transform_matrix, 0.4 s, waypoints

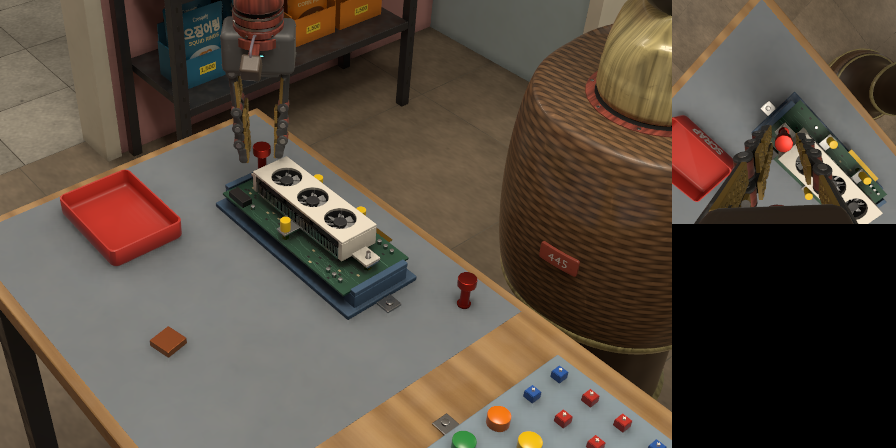R 407 -370 104, 0 0 -100, -69 72 0, 33. Camera 1139 458 885, -56 -52 -64, -70 71 3
matrix: -0.725 -0.689 -0.003 0.407 -0.689 0.725 0.001 -0.370 0.002 0.003 -1.000 0.104; gripper: 0.033

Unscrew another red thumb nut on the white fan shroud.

matrix: -0.958 -0.286 -0.001 0.406 -0.286 0.958 -0.003 -0.369 0.002 -0.003 -1.000 0.104; gripper: 0.012
